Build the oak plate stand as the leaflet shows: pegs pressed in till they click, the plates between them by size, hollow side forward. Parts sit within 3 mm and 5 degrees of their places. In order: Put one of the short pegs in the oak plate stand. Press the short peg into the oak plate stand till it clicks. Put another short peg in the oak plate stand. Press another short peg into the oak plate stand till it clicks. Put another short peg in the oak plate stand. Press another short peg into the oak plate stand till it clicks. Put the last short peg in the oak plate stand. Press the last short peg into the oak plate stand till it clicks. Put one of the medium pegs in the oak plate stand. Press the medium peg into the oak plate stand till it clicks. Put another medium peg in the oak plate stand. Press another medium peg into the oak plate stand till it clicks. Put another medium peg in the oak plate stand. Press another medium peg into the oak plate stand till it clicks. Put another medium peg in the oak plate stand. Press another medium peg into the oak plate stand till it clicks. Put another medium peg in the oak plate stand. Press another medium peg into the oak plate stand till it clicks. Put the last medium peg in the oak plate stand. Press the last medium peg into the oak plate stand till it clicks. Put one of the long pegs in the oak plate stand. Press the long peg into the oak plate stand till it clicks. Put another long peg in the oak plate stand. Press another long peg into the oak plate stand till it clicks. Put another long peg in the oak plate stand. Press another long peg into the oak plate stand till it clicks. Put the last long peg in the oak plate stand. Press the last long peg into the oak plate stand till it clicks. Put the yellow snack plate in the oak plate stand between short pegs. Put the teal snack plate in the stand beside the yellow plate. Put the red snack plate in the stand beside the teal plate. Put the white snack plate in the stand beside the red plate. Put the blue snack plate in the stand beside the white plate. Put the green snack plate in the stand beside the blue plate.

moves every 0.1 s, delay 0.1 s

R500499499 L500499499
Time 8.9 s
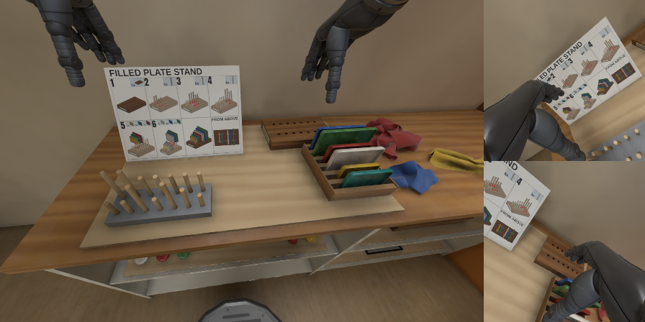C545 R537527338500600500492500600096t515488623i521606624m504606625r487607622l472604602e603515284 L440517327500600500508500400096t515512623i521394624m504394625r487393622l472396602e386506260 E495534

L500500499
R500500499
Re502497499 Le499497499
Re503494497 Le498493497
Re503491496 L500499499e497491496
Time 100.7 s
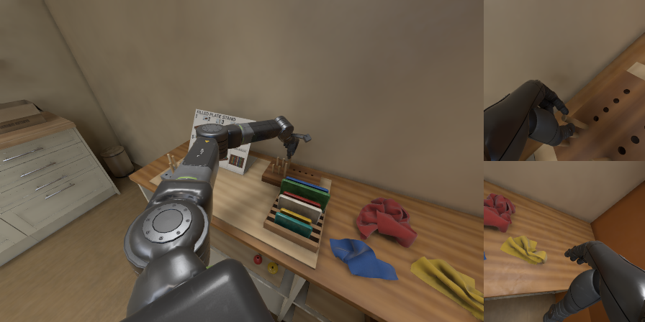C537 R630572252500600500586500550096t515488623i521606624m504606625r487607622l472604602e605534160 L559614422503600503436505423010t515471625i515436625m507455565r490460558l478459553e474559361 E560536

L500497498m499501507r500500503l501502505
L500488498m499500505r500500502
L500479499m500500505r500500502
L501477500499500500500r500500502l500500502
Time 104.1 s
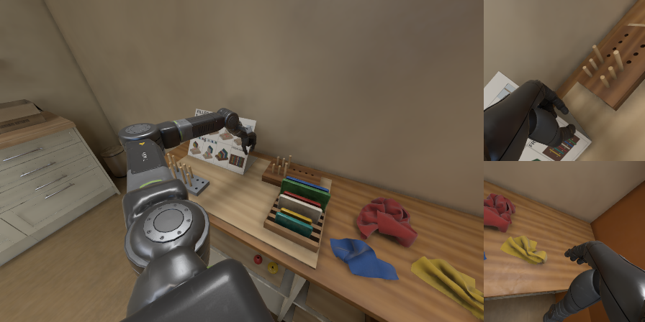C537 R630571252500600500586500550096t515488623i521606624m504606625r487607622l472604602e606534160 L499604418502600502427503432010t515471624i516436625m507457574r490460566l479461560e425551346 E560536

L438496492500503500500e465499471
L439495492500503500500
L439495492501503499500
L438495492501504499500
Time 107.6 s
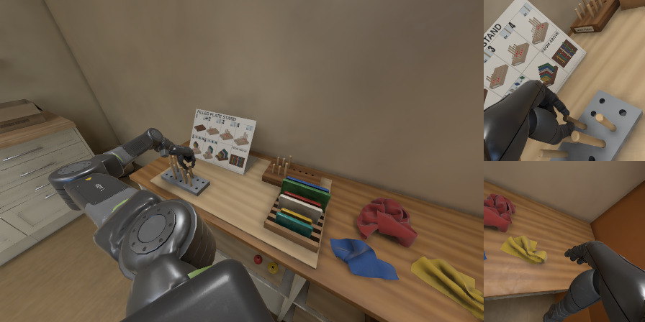C537 R630571252500600500586500550096t515488623i521606624m504606625r487607622l472604602e606534160 L431621410505600503418506443002t515466625i516441626m507457574r490460566l479461560e404563322 E560536

Lt500495498i501506498m500500499r500500499l500500499
Lt501489496i502511496m500500497r500500497l501500497
Lt501486495i502514495
L502497500i502513495m500500497r500500497l501499497
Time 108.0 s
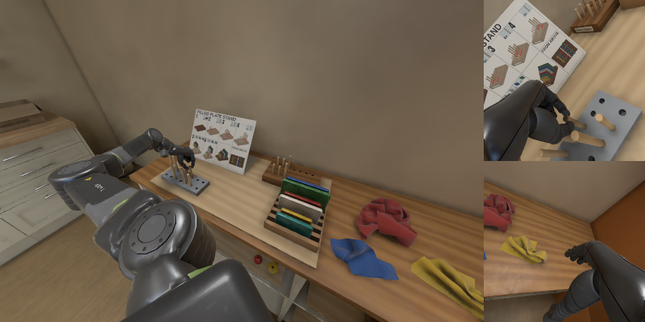C537 R630571252500600500586500550096t515488623i521606624m504606625r487607622l472604602e606534160 L431622410505600503418506443000t516465624i517443626m507457572r490460564l479461558e404563322 E560536

L502490500t501486496i502514495m500500497r500500497l501499497
L502481499m500500497
L502470499m500500497r500500497l500500498
L505463499
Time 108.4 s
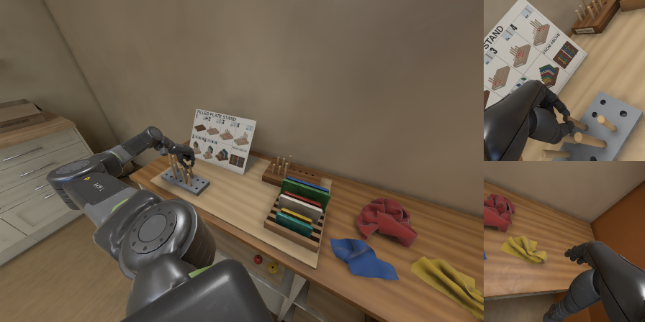C537 R630571252500600500586500550096t515488623i521606624m504606625r487607622l472604602e606534160 L431617410505600503418506443000t515464624i516443626m507456569r490460561l479460554e403561321 E560536

L522465498500501500500m500500497r500499497l500500498
L541471497500502500500
L555480497500503500500m500500497l500499498
L560484497500504500500r499499498
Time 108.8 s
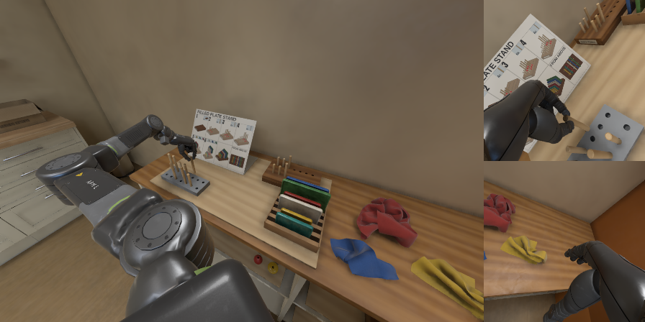C537 R630571252500600500586500550096t515488623i521606624m504606625r487607622l472604602e606534160 L440605410505600503417506444000t515464624i516443626m507456565r490459558l479460552e403556322 E560536

L562487497500504500500
L561487496500504500500t502486495m500499498r500499499l500499499
L561487496500503500500
L559487496500503500500
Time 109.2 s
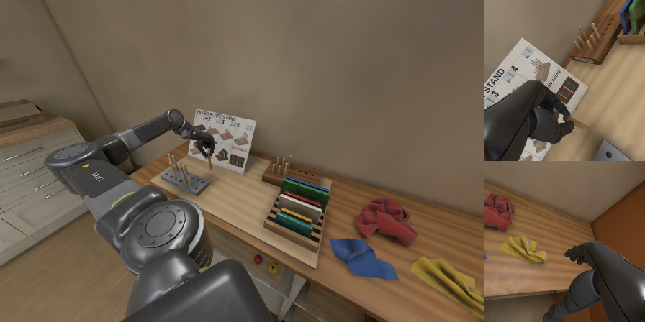C537 R630571252500600500586500550096t515488623i521606624m504606625r487607622l472604602e606534160 L463600408505600503414506449000t515464624i516443626m507456563r490458556l478459551e407553328 E560536

L560487496500503500500
L560488496500504500500e521501525
L561488496500504500500
L561487496500504499500
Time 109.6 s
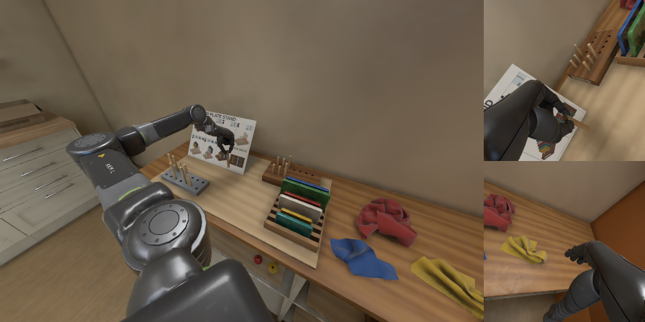C537 R630571252500600500586500550096t515488623i521606624m504606625r487607622l472604602e606534160 L486596407505600502412505452000t516464624i516443626m507455562r490458556l478458551e415552337 E560536

L559487496501503499500
L559487496501503500500
L560487495501504500500
L560487495500504500500
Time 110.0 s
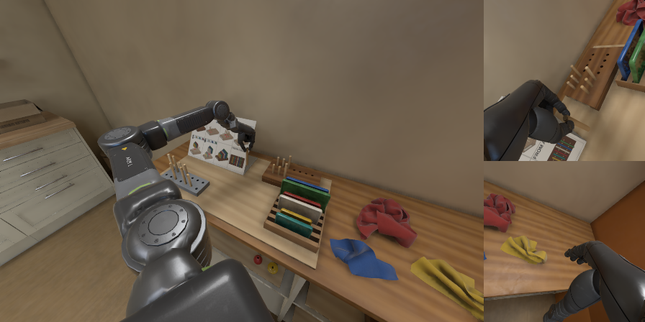C537 R630572252500600500586500550096t515488623i521606624m504606625r487607622l472604602e606534160 L508592406505600503410506456000t516464624i516443626m507455562r490458556l478458551e426552347 E560536

L560487496500503500500
L559487496500503500500
L560487496500503500500
L558487495500504499500
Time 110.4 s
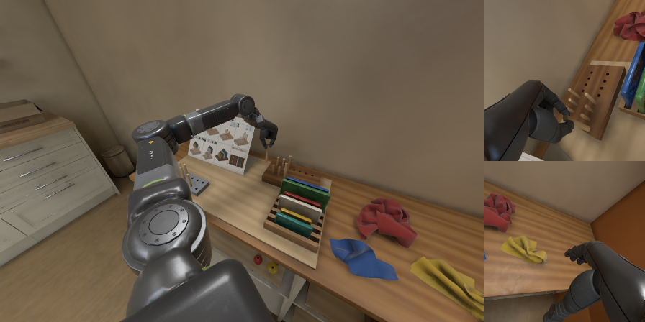C537 R630572252500600500586500550096t515488623i521606624m504606625r487607622l472604602e606534160 L531588404505600502408505461000t516464624i516443626m507455562r490458556l478458551e443553356 E560536

L559489495501504499500
L555495496501504500500
L542516496e534501507
L525538497
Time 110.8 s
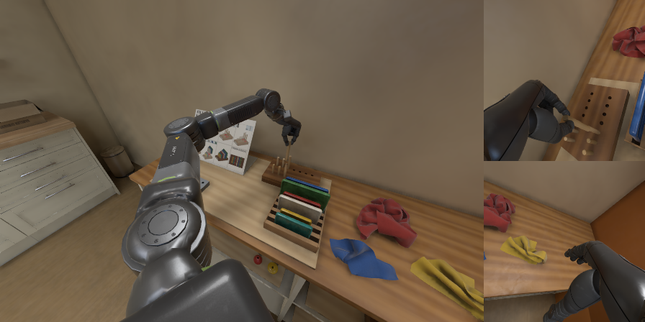C537 R630572252500600500586500550096t515488623i521606624m504606625r487607622l472604602e605534160 L553585403505600502406506466000t516464624i516443626m507455562r490458556l478458551e461553361 E560536

L509553498
L501554499
L498545499
L499532499
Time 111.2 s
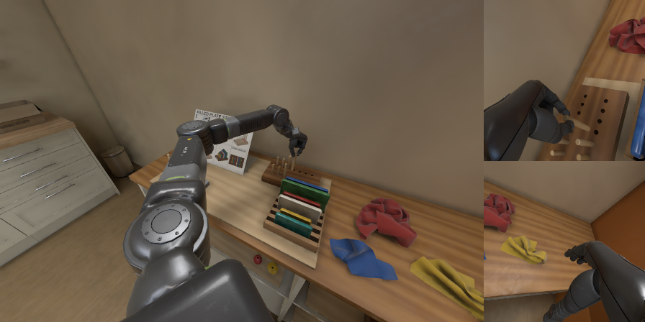C537 R630572252500600500586500550096t515488623i521606624m504606625r487607622l472604602e605534160 L557604403505600502406505466000t516464624i516443626m507455562r490458556l478458551e462558361 E560536

L499516498
L500505498
hold
hold
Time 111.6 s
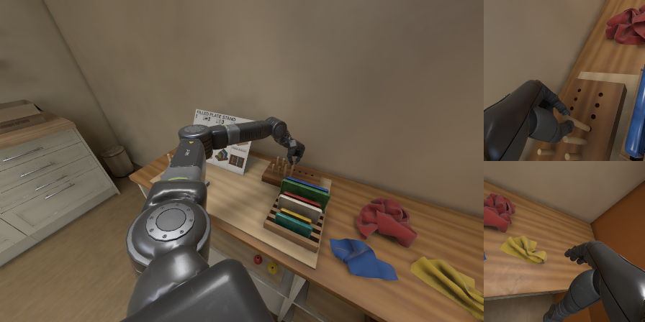C537 R630572252500600500586500550096t515488623i521606624m504606625r487607622l472604602e605534160 L557611403505600502406506466000t516464624i516443626m507455562r490458556l478458551e462559361 E560536

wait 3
L499498498
hold
L498498498
hold
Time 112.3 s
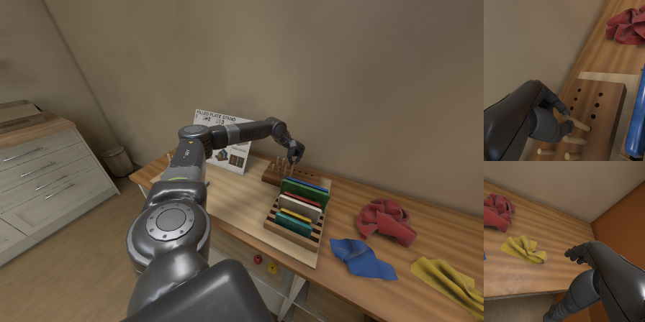C537 R630572252500600500586500550096t515488623i521606624m504606625r487607622l472604602e605534160 L557611403505600502406506466000t516464624i516443626m507455562r490458556l478458551e461559361 E560536

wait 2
L500499499500500499500
L500500499
L499502499500500499500
L499503499500500499500
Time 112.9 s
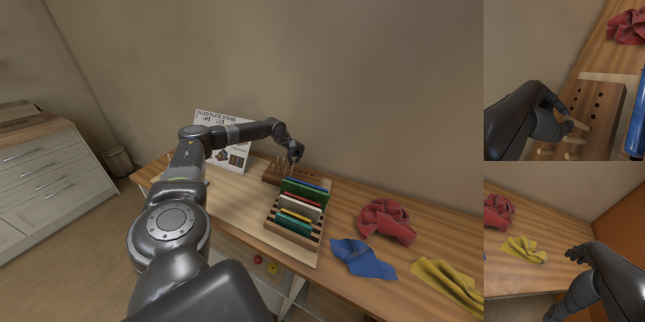C537 R630572252500600500586500550096t515488623i521606624m504606625r487607622l472604602e605534160 L557611403506600502406507466000t516464624i516443626m507455562r490458556l478458551e461559361 E560536

L499504499
L500504498t503487495r499499500
L500503498
hold
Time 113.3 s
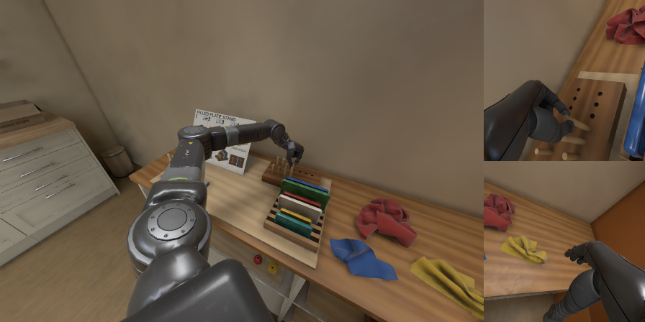C537 R630572252500600500586500550096t515488623i521606624m504606625r487607622l472604602e605534160 L557613403507600502406507466000t516464624i516443626m507455562r490457556l478458551e461560360 E560536

hold
hold
L499499499
hold
L499500499t500487496
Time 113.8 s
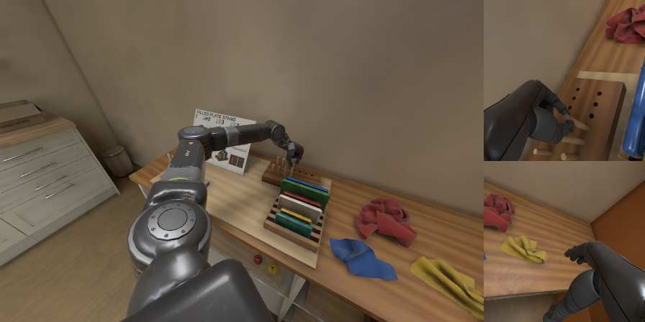C537 R630572252500600500586500550096t515488623i521606624m504606625r487607622l472604602e605534160 L557613403507600502406507466000t517464624i516443626m507455562r490457556l478458551e461560361 E560536

L499502499t500490497i501511496
Lt500497499i500504499
Lt501500500i500499500
Lt500501500i500498500
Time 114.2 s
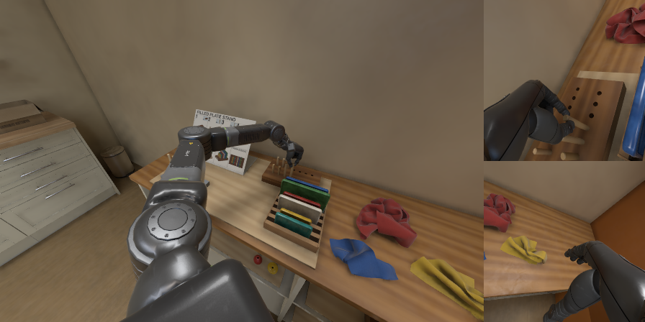C537 R630572252500600500586500550096t515488623i521606624m504606625r487607622l472604602e605534161 L557614403507600502406507466002t517465624i516442626m507455562r490457556l478458551e461560361 E560536

L500500499t500502500i500498500
Lt500502500i500498500
Lt500505500i500495500m500500502r500501501l500501501
Lt499504500i499495500r500500503
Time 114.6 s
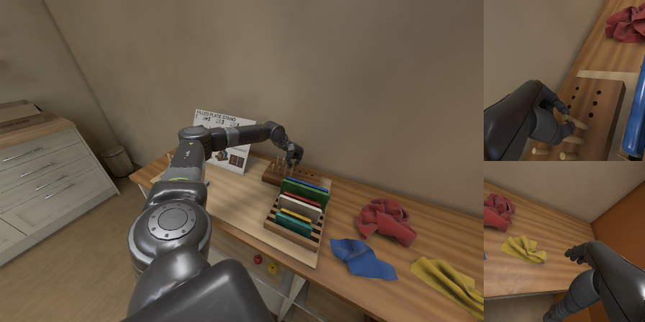C537 R630572252500600500586500550096t515488623i521606624m504606625r487607622l472604602e605534160 L557614403507600502406507466008t517469624i516438626m507455563r490458557l478459551e461560360 E560536

Lt499502500i499497500m500500505r500501504l500501504
Lm500503506r501503505l501501503
L500496498t499500500m499501507r500502506l501501506
L500488498r500501505
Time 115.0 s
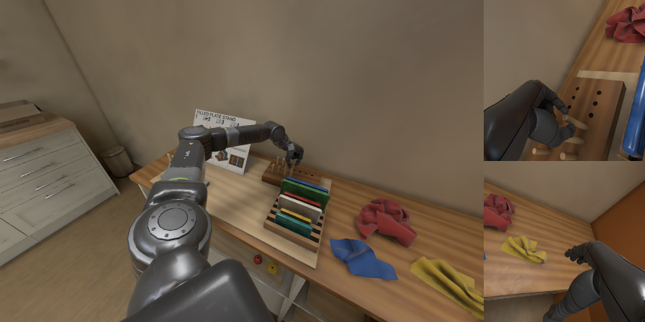C537 R630572252500600500586500550096t515488623i521606624m504606625r487607622l472604602e605534160 L557614403507600502406507466009t516470624i515436626m507458570r490460562l478460555e461560360 E560536

L500479499m500499504l500501504
L501478499499500502500r500500502l500500502
L503484500499500504500m500500502
L509491501499500505500
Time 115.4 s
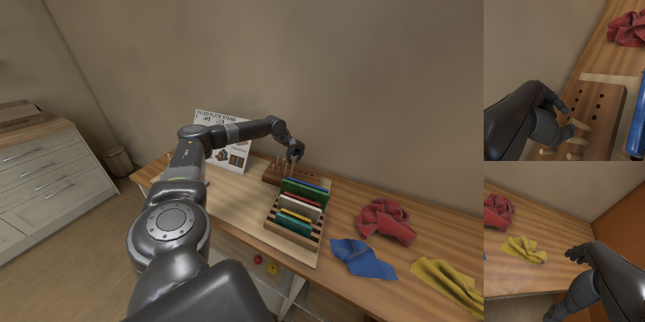C537 R630572252500600500586500550096t515488623i521606624m504606625r487607622l472604602e605534160 L557607403504600501406504466009t515470624i515436626m506457574r490460566l478461559e462558361 E560536

L513496502499500505500
L512501501e518496502
L507505501500500502500e512499501
L501508500e503501500
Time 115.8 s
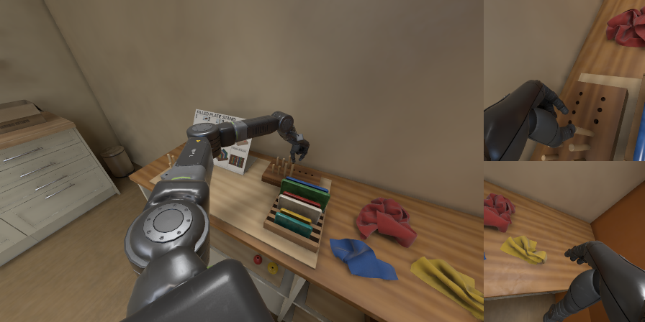C537 R630572252500600500586500550096t515488623i521606624m504606625r487607622l472604602e605534160 L561608404500600500406500466009t515470624i515436626m506457574r490460566l478461559e468557361 E560536

L497511500
L495514500
L495517501
L496515501
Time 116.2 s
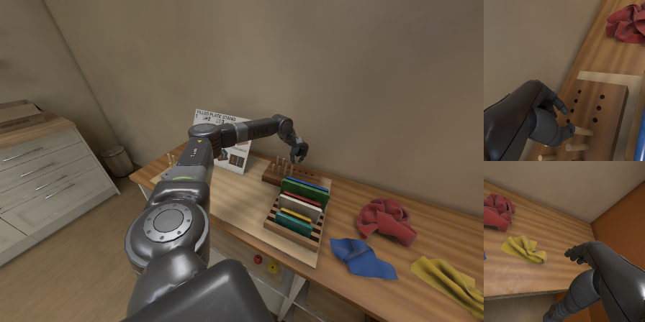C537 R630571252500600500586500550096t515488623i521606624m504606625r487607622l472604602e606534161 L561611405500600500406500466007t516468623i515436626m506457574r490460566l478461559e469559362 E560536

L496516500t499503501
Lt498506502
Lt498508503
Lt498509503
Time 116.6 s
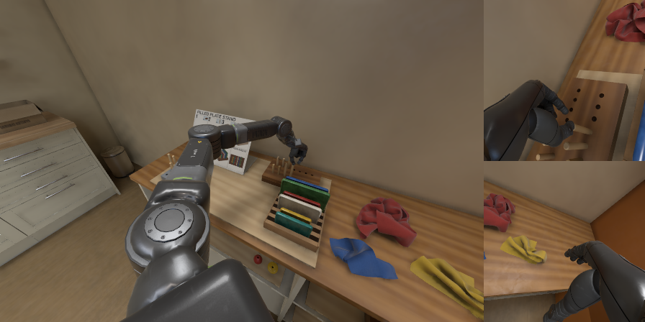C537 R630571252500600500586500550096t515488623i521606624m504606625r487607622l472604602e605534161 L560612405501600500406501466005t516466623i515436626m506457574r490460566l478461559e469559362 E560536

Lt497509503
Lt497509502
Lt497509502
hold
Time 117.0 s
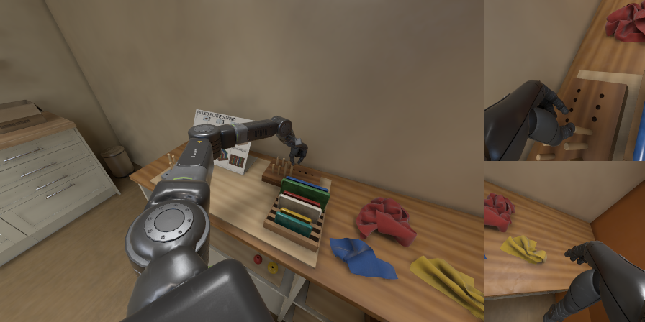C537 R630571252500600500586500550096t515488623i521606624m504606625r487607622l472604602e605534161 L560612405500600500406500466008t515469624i515436626m506457574r490460566l478461559e469559362 E560536

L497510501t498509502
L495502501t498509501
L489493500
L472486499
